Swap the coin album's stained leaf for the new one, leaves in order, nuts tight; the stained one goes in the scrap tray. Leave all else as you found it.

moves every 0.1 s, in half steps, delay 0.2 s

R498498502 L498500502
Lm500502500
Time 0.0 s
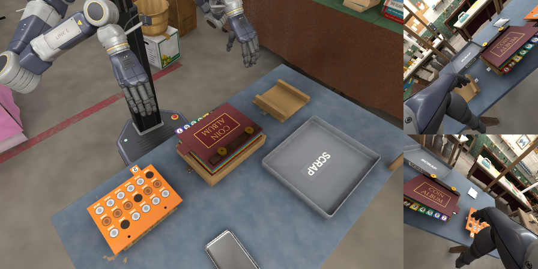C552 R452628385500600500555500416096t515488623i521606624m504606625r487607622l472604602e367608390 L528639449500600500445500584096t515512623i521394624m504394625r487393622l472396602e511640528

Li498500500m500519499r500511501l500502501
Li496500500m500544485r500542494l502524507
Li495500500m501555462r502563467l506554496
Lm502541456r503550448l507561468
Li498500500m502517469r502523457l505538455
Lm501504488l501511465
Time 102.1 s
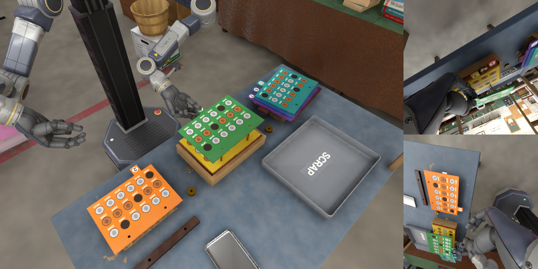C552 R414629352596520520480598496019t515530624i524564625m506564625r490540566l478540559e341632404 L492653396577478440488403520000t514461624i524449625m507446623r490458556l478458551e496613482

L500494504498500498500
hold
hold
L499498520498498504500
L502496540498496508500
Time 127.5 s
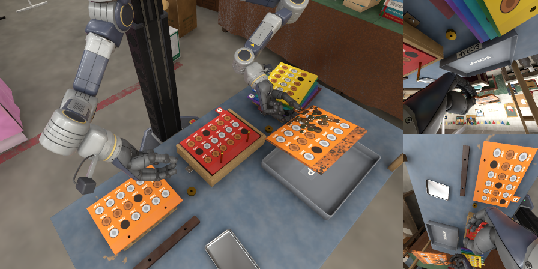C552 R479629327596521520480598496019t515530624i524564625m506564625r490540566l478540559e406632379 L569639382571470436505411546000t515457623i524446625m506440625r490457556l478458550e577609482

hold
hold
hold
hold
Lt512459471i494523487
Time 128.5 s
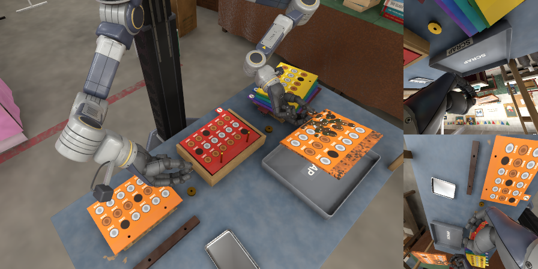C552 R486629324596520520480598496019t515530624i524564625m506564625r490540566l478540559e413632376 L576639379571470436505411546000t515457623i524445625m506441625r490457556l478458550e584609479

L520518503512498505500
L532532500523498511500
L538540500529498513500
L534542502533498514500
L524540503533498514500
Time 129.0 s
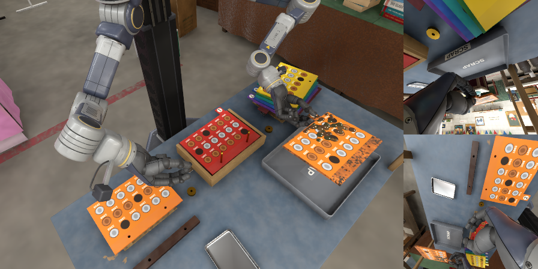C552 R485629324596520520480598496019t515530624i524564625m506564625r490540566l478540559e413632376 L579644378572480434509407537000t515457623i524445625m506441624r490457556l478458550e585607479

L512538501531500515500
L504538502531502517500
L502534502533502516500
L502528502533502516500
L500524502533504516500
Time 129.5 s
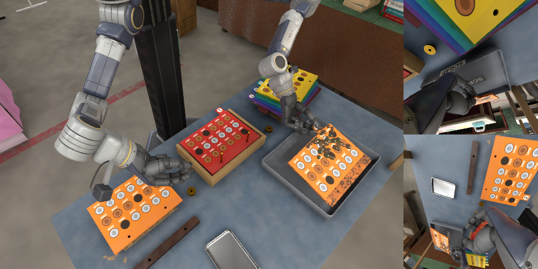C552 R485629324596520520480598496019t515530624i524564625m506564625r490540566l478540559e413632376 L585657378573512433522403507000t515457623i524445625m506441624r490457556l478458550e585600476

L500520502533504516500
L502518502533504518500
L502516500531506519500t509460472i495525486m499523486
L502514500525506515500t509461474i494526486
L500510502516504509500
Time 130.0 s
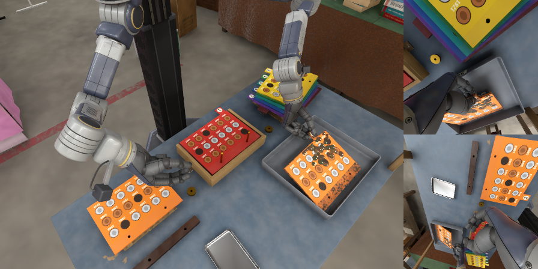C552 R485629324596520520480598496019t515530624i524564625m506564625r490540566l478540559e413632376 L585665378566544439536410475000t517456622i524444625m506442624r490457556l478458550e583596469

L500504502508502506500
Lt508463475i493528485m499524485
hold
hold
L502502500506498506500t504480490i496515494m499513493
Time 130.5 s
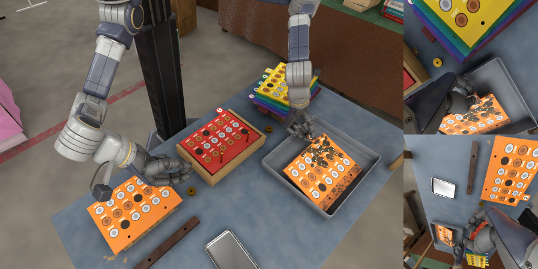C552 R485629324596520520480598496019t515530624i524564625m506564625r490540566l478540559e413632376 L585668378560557444542418461000t517454622i525442626m506441625r490457556l478458550e580597465

L506504498511498512500t499500500i499500500m500501500
L510506494517500517500t500502500i500499500m500499500
L514508491521500523500t500503500i501498499m500498499
L512512491519500523500t501504500i500498499m500497499
L508514496517500519500t500511501i499494499m500493499r500501502l500501501
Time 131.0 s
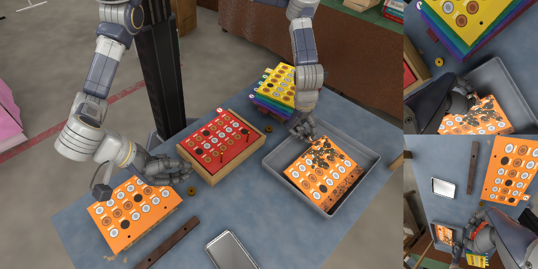C552 R485629324596520520480598496019t515530624i524564625m506564625r490540566l478540559e413632376 L587670377554568451550427454002t517456622i525439627m506438626r490457556l478458550e578598461

L500514494513500513500t499517502i499493499m500491499r501503503l501503503
R500498504 L490512490506500508500t498517502i499494499m501494500r500501505l500502504
L479506485502500504500t498508501m501500500r500501503l501501506
L471500481i499499500m500503501r500499505l501501505
L469490479500500498500i499501500r500501505e473490471
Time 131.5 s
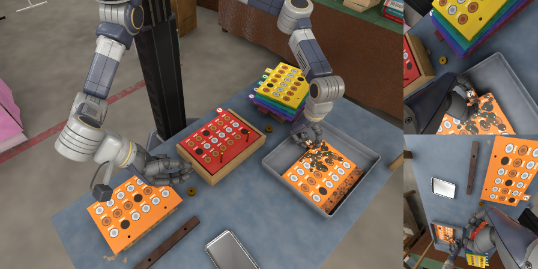C552 R485629324596520520480598496019t515530624i524564625m506564625r490540566l478540559e413632376 L586674374544580460560441446029t516474624i524430625m506430625r490459560l478460554e570602452

L473480481498500496500i499502500l500500502
L482456491492500492500r500500502l500500502
L484436503487500489500i500503500r500500501
L478428507487500487500r500500501
L460434504487500487500i501501500e517458513
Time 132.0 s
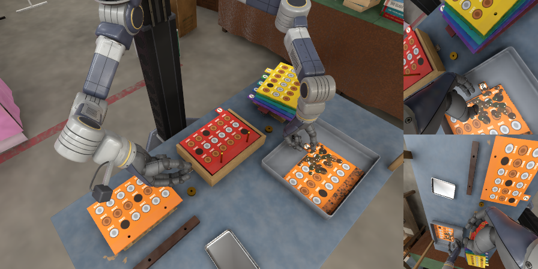C552 R485629324596520520480598496019t515530624i524564625m506564625r490540566l478540559e413632376 L579667369547577457557437448027t515474624i523431625m506433626r490460565l478461559e567599448

L434446493487500487500
L413456484487502487500
L403460483489502486500
L403462483489500488500e462474466
L403462483487500489500e456474462
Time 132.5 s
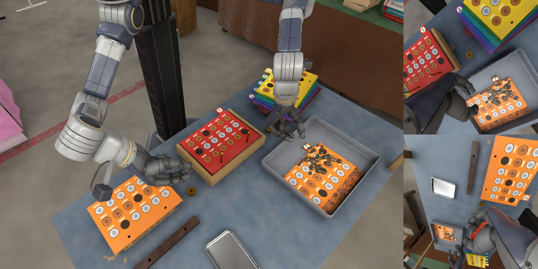C552 R485629324596520520480598496019t515530624i524564625m506564625r490540566l478540559e413632376 L563651366556565448547424456027t515474624i524432625m506433626r490460566l479461560e570589450

L409464484487502489500e454476464
L427470489492502490500e461486472
L450480494494502494500e469492477
L476488497
L494496500
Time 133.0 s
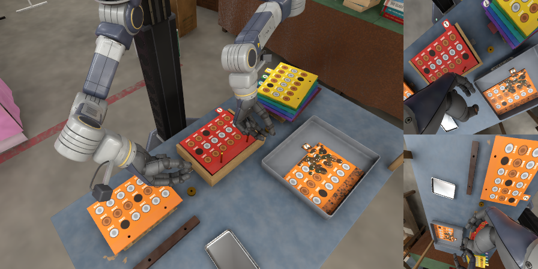C552 R485629324596520520480598496019t515530624i524564625m506564625r490540566l478540559e413632376 L540642361561554442539416463027t515474624i524432625m506433626r490460566l479461560e559583441

hold
hold
hold
B497496500
B491490500
B484482500
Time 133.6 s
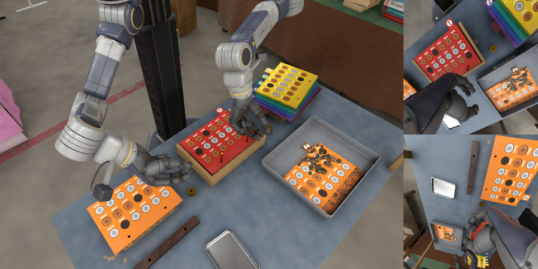C552 R485629324596520520480598496019t515530624i524564625m506564625r490540566l478540559e413632376 L538641361561553441538415464027t515474624i524432625m506433626r490460566l479461560e557582440

B479475500
B473469500
B468464500
B464459500
B462455500
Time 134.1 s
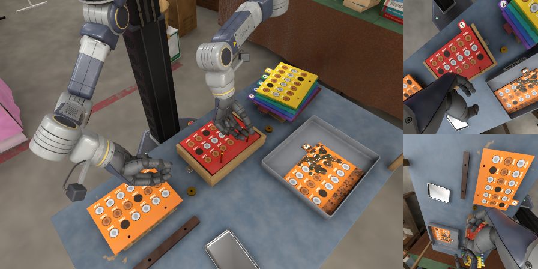C552 R471629324596520520480598496019t515530624i524564625m506564625r490540566l478540559e398632376 L524641361561553441538415464027t515474624i524432625m506433626r490460566l479461560e543582440

B459452500
B457450500
B455449500
B455449500
B457450500
